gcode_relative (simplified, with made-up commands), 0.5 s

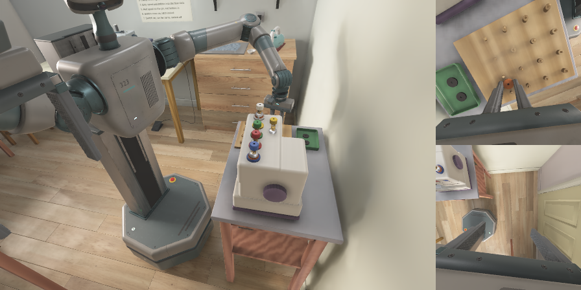R 405 -446 472, 0 0 -100, 0 -100 0, 128. L 551 383 27, 0 0 -100, -100 7 0, 29. Base. Camera 710 -507 693, -37 66 -66, 90 43 -7

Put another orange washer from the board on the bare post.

T2 G91 G1 X0.2 Y-4.4 Z39.4 A0.0 B0.1 C-0.7 S22.9
